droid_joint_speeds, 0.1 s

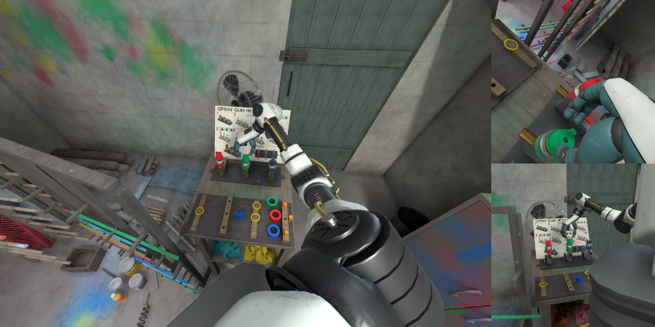R joints 32 42 79 70 -93 -53, 507 -430 1007, 0 -1 -100, 61 79 0, 33, tips 15 23 124, 24 70 125, 6 71 126, -10 40 65, -21 39 60. Torso joints 433. Base. Head -40 45. Camera 57 -58 1538, 54 -45 -71, -64 -77 0

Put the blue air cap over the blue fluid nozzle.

[-0.91, 0.06, 1.04, -0.15, 0.60, 0.84, 0.65, 0.000, 0.000, 0.000, 0.000, 0.000, 0.000, 0.000, 0.000, 0.000, 0.001, 0.000, 0.014, 0.000, 0.000, 0.000, 0.000, 0.000, 0.000, 0.00, 0.00, 0.00]
